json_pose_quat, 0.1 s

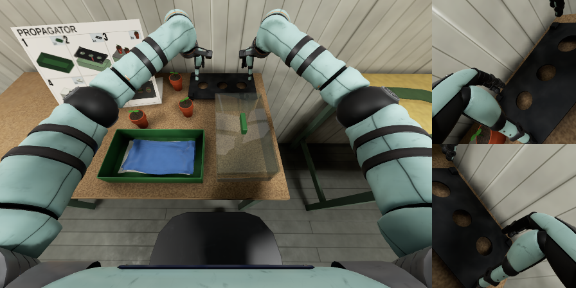R 706 -124 132, 0 0 -100, 99 16 0, 76, tips 12 -6 105, 17 81 107, 3 85 105. L 705 67 131, 0 0 -100, -99 16 0, 78, tips 13 6 105, 18 -85 105, 3 -85 105. Base. Head 0 50. Camera 167 0 495, 49 0 -87, 0 -100 0
{"right": {"position": [0.706, -0.124, 0.132], "rotation": [0.001, -0.649, -0.761, 0.001], "gripper": 0.076, "thumb": [0.012, -0.006, 0.105], "index": [0.017, 0.081, 0.107], "middle": [0.003, 0.085, 0.105]}, "left": {"position": [0.705, 0.067, 0.131], "rotation": [0.002, 0.647, -0.762, -0.001], "gripper": 0.078, "thumb": [0.013, 0.006, 0.105], "index": [0.018, -0.085, 0.105], "middle": [0.003, -0.085, 0.105]}, "base": [0.000, 0.000, 0.000], "head": [0.000, 0.868]}

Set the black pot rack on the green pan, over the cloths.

{"right": {"position": [0.705, -0.127, 0.085], "rotation": [-0.002, -0.694, -0.720, -0.002], "gripper": 0.077, "thumb": [0.013, -0.006, 0.105], "index": [0.018, 0.084, 0.106]}, "left": {"position": [0.704, 0.063, 0.086], "rotation": [-0.001, 0.693, -0.721, -0.004], "index": [0.018, -0.085, 0.106]}}
